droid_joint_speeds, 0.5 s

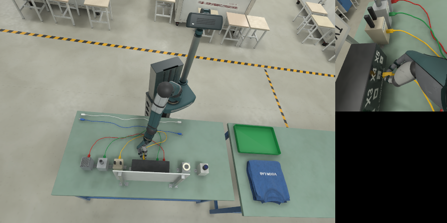R joints 56 35 132 -22 98, 358 -391 881, 79 -10 -61, -52 -65 -56, 1, tips 15 36 124, 20 58 126, 6 46 62. Torso joints 660. Base. Camera 704 -592 2248, -39 35 -85, 48 87 14

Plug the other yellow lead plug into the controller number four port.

[-0.01, 0.01, -0.03, 0.02, 0.01, 1.00, 0.003, 0.004, -0.004, -0.001, -0.004, -0.004, 0.000, 0.000, 0.000, 0.000, 0.000, 0.000, 0.000]
